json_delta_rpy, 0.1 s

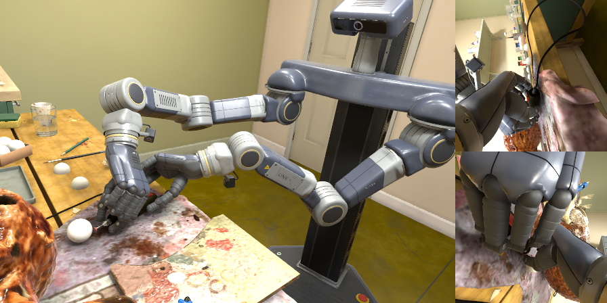R 727 -204 822, 57 -13 -81, -8 98 -21, 9, tips 15 30 124, 15 64 125, 6 43 73, -10 41 64, -21 39 58. L 639 -211 822, 85 -2 -52, -7 99 -14, 30, tips 14 -25 124, 20 -71 126, 4 -69 125, -12 -65 122, -28 -66 109. Camera 991 232 1175, -76 -53 -38, -60 79 10

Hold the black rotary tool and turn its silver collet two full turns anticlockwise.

{"right": {"position": {"x": -0.1, "y": 1.2, "z": -0.5}, "rotation": {"roll": -6.9, "pitch": -0.1, "yaw": -0.2}, "grip": 0.10, "ring": {"ring_x": 0.4, "ring_y": 0.0, "ring_z": 1.0}}, "left": {"grip": 0.15}}
